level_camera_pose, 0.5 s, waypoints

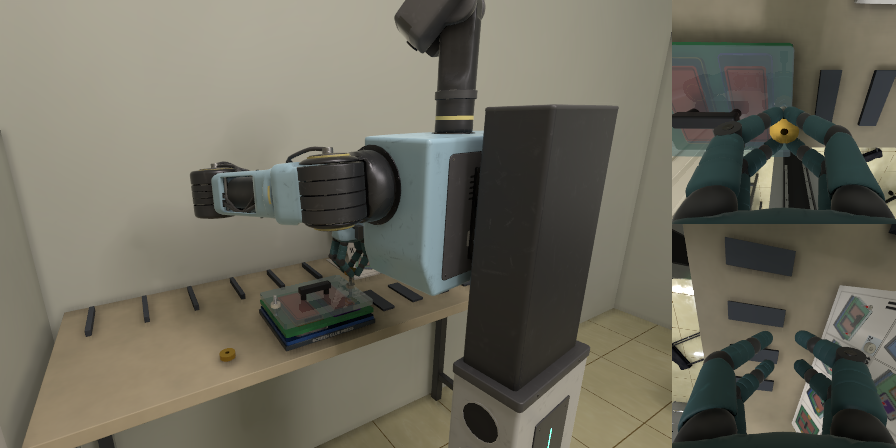R 163 345 988, 0 100 0, -62 0 78, 22, tips 18 -19 131, 19 19 131, -19 19 131, -19 -19 131. L 30 359 853, 0 100 0, 88 0 48, 0, tips 19 7 130, 19 -8 130, -19 -8 130, -19 10 130. Base. Camera 1267, 0 27 96, 100 1 0
R541586497500600500438500578022t500500500i500500500m500500500r500500500 L508590463500600500588500548000t500500500i500500500m500500500r500500500 B500500500

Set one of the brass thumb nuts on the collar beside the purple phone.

Rt500500501 L508592463500600500588500548000t499495498i500508497m500509496r500491496
